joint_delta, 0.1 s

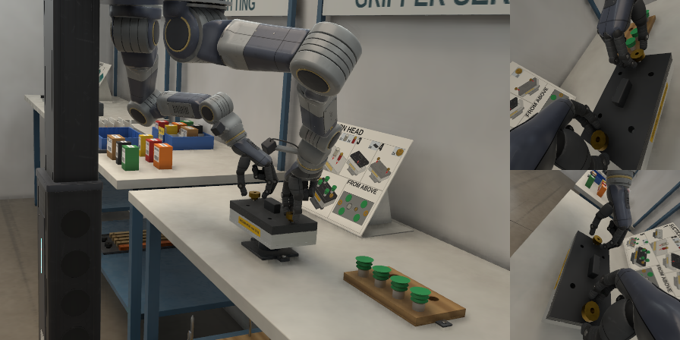R joints 65 83 -127 109 98 -26 -45, 355 -159 125, 0 0 -100, 28 96 0, 37, tips 15 21 124, 24 73 126, 7 73 125, -10 41 66, -21 39 59. L joints 59 44 -118 118 15 -63 39, 356 39 125, 0 0 -100, -81 58 0, 38, tips 15 -20 125, 24 -73 125, 6 -73 125, -10 -40 66, -21 -39 60. Torso joints 730. Base. Camera -358 -1336 514, 45 87 -21, 89 -45 6

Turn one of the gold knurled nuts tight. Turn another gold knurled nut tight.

R499454560455572369316499t500501500i500499500m500499500r500500500l500500500 L503421497504389400597499t500499500i500501500m500501500l500500500 B500500500
